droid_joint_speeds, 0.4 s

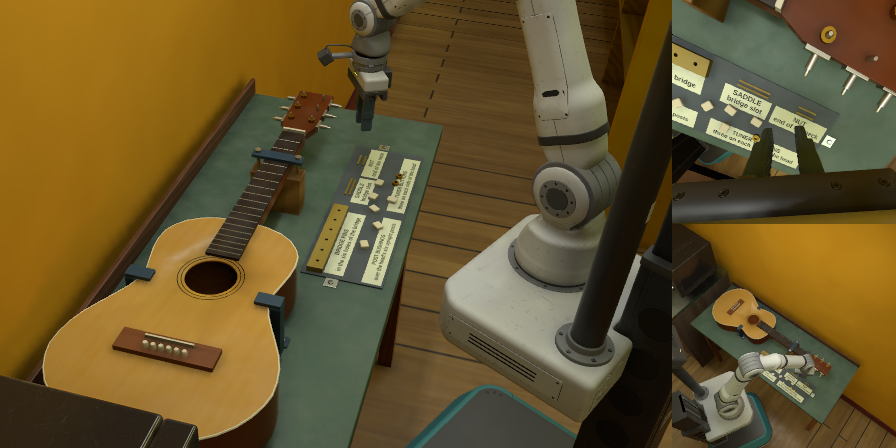R joints 3 21 113 1 46 -62, 530 -25 124, 0 1 -100, 85 -53 -1, 23. Torso joints 429. Base. Camera -342 1083 940, 51 -61 -61, -74 -67 5

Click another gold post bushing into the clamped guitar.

[0.15, 0.00, 0.37, -0.01, -0.37, -0.82, 0.79, 0.000, 0.000, 0.000, 0.000]
